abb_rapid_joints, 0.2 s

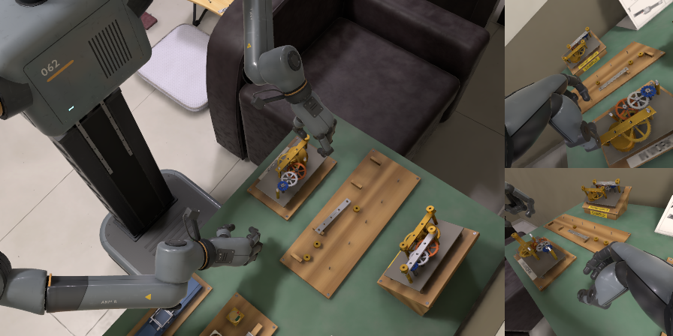R joints 30 46 -63 88 -91 29 -166, 440 19 63, -39 55 -74, 90 41 -16, 30, tips 17 23 123, 26 70 125, 6 70 125, -15 71 121. L joints -9 76 -34 130 11 -47 69, 443 284 117, 3 -1 -100, -100 1 -3, 26, tips 17 -18 108, 27 -76 109, 6 -44 75, -13 -40 66. Torso joints 806. Base. Camera 793 -230 1158, -35 32 -88, 75 66 -7
T_ROB_R: MoveAbsJ [30.4,45.9,-62.7,88.4,-90.7,29.2,-166.2], vmax, fine, tool0;
T_ROB_R: g_MoveTo 30.0;
T_ROB_R: Set_thumb [17.1,23.5,123.5];
T_ROB_R: Set_index [25.6,69.8,124.7];
T_ROB_R: Set_middle [5.6,70.1,124.5];
T_ROB_R: Set_ring [-14.7,70.6,121.2];
T_ROB_L: MoveAbsJ [-9.4,76.4,-33.9,130.3,11.0,-47.2,69.4], vmax, fine, tool0;
T_ROB_L: g_MoveTo 25.6;
T_ROB_L: Set_thumb [17.0,-17.8,107.9];
T_ROB_L: Set_index [26.6,-75.6,109.0];
T_ROB_L: Set_middle [5.6,-44.0,75.4];
T_ROB_L: Set_ring [-13.1,-39.9,66.3];
Set_torso [805.8];
Set_base [0.0,0.0,0.0];

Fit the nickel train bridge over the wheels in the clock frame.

T_ROB_R: MoveAbsJ [30.4,45.9,-62.7,88.4,-90.6,29.3,-166.3], vmax, fine, tool0;
T_ROB_R: g_MoveTo 30.2;
T_ROB_R: Set_thumb [17.1,23.2,123.5];
T_ROB_R: Set_index [25.5,69.3,124.9];
T_ROB_R: Set_middle [5.6,69.6,124.6];
T_ROB_R: Set_ring [-15.0,70.1,121.2];
T_ROB_L: MoveAbsJ [-2.7,72.3,-36.8,127.7,14.1,-50.8,67.5], vmax, fine, tool0;
T_ROB_L: g_MoveTo 16.6;
T_ROB_L: Set_thumb [17.1,-23.1,107.3];
T_ROB_L: Set_index [25.8,-68.4,108.7];
T_ROB_L: Set_middle [5.6,-44.0,75.2];
T_ROB_L: Set_ring [-13.1,-39.9,66.4];
